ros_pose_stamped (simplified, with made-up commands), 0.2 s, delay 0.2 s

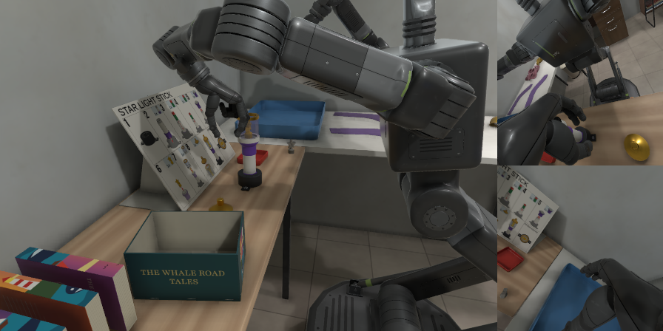R 375 -403 335, 0 0 -100, 100 0 0, 96, tips 15 -12 123, 21 106 124, 4 106 125, -13 107 122, -28 104 102. L 464 131 195, 0 0 -100, 90 43 0, 34, tips 15 -21 124, 24 -70 125, 6 -70 125, -10 -40 66, -21 -39 59. Base. Camera 198 812 415, 28 -88 -39, -96 -29 -3
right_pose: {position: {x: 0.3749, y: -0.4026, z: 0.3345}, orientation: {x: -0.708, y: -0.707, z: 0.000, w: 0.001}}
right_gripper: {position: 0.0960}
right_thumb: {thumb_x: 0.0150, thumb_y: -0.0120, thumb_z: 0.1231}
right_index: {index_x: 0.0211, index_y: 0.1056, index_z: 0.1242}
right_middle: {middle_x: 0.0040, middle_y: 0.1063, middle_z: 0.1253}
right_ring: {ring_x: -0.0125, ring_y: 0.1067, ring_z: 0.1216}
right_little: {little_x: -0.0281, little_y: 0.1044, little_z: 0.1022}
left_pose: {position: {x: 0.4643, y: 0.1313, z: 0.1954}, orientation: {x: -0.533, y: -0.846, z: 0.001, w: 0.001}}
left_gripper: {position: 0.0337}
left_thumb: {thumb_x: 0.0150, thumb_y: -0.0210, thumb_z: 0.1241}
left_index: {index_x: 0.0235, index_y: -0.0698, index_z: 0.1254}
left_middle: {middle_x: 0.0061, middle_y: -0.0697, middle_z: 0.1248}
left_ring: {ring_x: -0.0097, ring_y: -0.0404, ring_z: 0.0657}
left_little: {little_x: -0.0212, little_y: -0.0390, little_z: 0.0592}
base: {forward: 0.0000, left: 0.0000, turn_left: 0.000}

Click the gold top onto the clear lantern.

right_pose: {position: {x: 0.3747, y: -0.4026, z: 0.3341}, orientation: {x: -0.708, y: -0.707, z: 0.001, w: 0.001}}
left_pose: {position: {x: 0.4694, y: 0.1739, z: 0.1649}, orientation: {x: -0.401, y: -0.916, z: 0.000, w: 0.002}}
left_gripper: {position: 0.0323}
left_thumb: {thumb_x: 0.0151, thumb_y: -0.0228, thumb_z: 0.1248}
left_index: {index_x: 0.0233, index_y: -0.0704, index_z: 0.1251}
left_middle: {middle_x: 0.0061, middle_y: -0.0704, middle_z: 0.1248}
left_ring: {ring_x: -0.0100, ring_y: -0.0404, ring_z: 0.0662}
left_little: {little_x: -0.0211, little_y: -0.0398, little_z: 0.0595}
base: {forward: 0.0000, left: -0.0001, turn_left: 0.000}
